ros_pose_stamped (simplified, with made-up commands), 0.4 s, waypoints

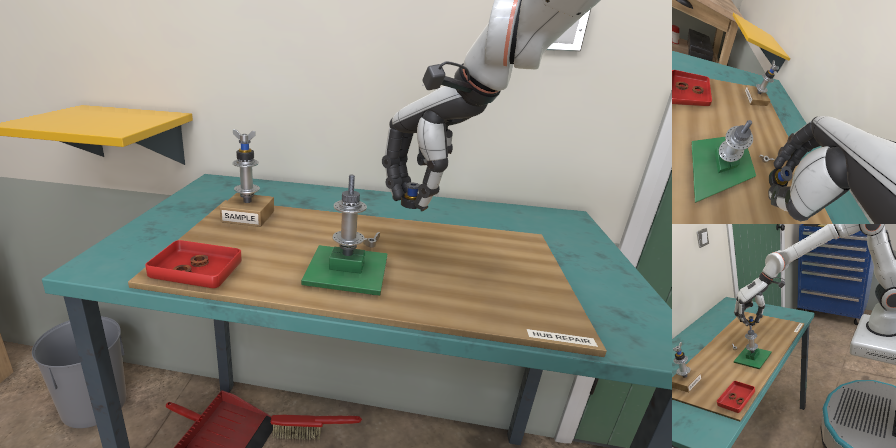R 632 299 151, 2 1 -100, 75 66 2, 27, tips 22 40 176, 34 88 178, 9 88 177, -14 60 80, -31 60 72. Base. Camera -74 291 401, 90 17 -41, 20 -98 4
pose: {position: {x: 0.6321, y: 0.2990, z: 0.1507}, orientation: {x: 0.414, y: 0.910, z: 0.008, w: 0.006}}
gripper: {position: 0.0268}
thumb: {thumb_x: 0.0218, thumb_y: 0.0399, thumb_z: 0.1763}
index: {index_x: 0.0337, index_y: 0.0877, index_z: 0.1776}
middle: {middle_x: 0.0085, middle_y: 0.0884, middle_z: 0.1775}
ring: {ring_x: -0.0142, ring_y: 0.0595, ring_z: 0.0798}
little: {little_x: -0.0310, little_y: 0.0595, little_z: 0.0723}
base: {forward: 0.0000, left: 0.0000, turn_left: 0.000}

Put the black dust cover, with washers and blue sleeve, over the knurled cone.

pose: {position: {x: 0.5981, y: 0.3606, z: 0.2213}, orientation: {x: 0.414, y: 0.910, z: 0.004, w: 0.004}}
gripper: {position: 0.0121}
thumb: {thumb_x: 0.0227, thumb_y: 0.0513, thumb_z: 0.1734}
index: {index_x: 0.0327, index_y: 0.0825, index_z: 0.1760}
middle: {middle_x: 0.0088, middle_y: 0.0834, middle_z: 0.1757}
ring: {ring_x: -0.0143, ring_y: 0.0607, ring_z: 0.0792}
little: {little_x: -0.0304, little_y: 0.0593, little_z: 0.0723}
base: {forward: -0.0001, left: -0.0001, turn_left: 0.000}
